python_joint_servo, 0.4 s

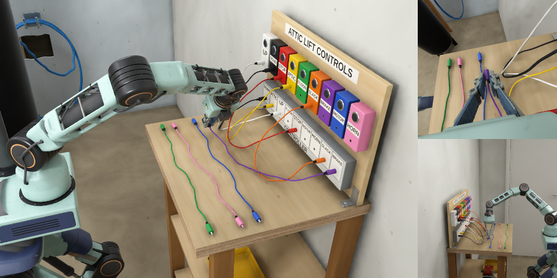R joints 37 51 57 89 -3 56 -87, 562 163 56, -5 62 -79, 100 9 1, 13. Torso joints 268. Base. Camera 159 -1032 823, 27 79 -55, 95 -32 0
arm.servo_j([0.651, 0.882, 1.000, 1.557, -0.050, 0.974, -1.521])
arm.gripper.move(0.013)
torso.move(0.268)
base.move(0.000, 0.000, 0.000)

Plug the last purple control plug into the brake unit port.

arm.servo_j([0.958, 0.633, 1.119, 1.851, 0.117, 0.826, -1.440])
arm.gripper.move(0.000)
